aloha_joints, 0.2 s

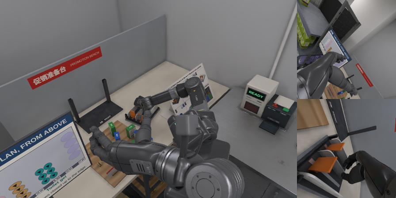R joints 91 70 -117 91 31 -54 49, 503 -557 958, -2 -57 -82, 99 -12 5, 17, tips 15 31 125, 23 63 126, 6 63 125, -10 41 66, -22 39 59. L joints 25 131 68 97 -57 87 -49, 140 180 1668, 64 -75 -18, -74 -66 10, 96, tips 15 12 123, 21 -106 124, 4 -106 125, -13 -107 122, -28 -104 102. Torso joints 377. Base. Camera -58 431 1999, 35 -68 -65, -91 -41 -6
[0.437, 2.292, 1.195, 1.689, -1.001, 1.511, -0.861, 1.00, 0.015, 0.012, 0.123, 0.021, -0.106, 0.124, 0.004, -0.106, 0.125, -0.013, -0.107, 0.122, -0.028, -0.104, 0.102, 1.592, 1.219, -2.033, 1.584, 0.538, -0.939, 0.856, 0.18, 0.015, 0.031, 0.125, 0.023, 0.063, 0.126, 0.006, 0.063, 0.125, -0.010, 0.041, 0.066, -0.022, 0.039, 0.059, 0.377, 0.000, 0.000, 0.000]

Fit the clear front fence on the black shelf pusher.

[0.437, 2.290, 1.194, 1.691, -1.001, 1.511, -0.861, 1.00, 0.015, 0.012, 0.123, 0.021, -0.106, 0.124, 0.004, -0.106, 0.125, -0.013, -0.107, 0.122, -0.028, -0.104, 0.102, 1.668, 1.250, -2.029, 1.701, 0.578, -1.006, 0.857, 0.22, 0.015, 0.029, 0.125, 0.023, 0.065, 0.126, 0.006, 0.065, 0.125, -0.010, 0.041, 0.066, -0.021, 0.039, 0.059, 0.378, 0.000, 0.000, 0.000]
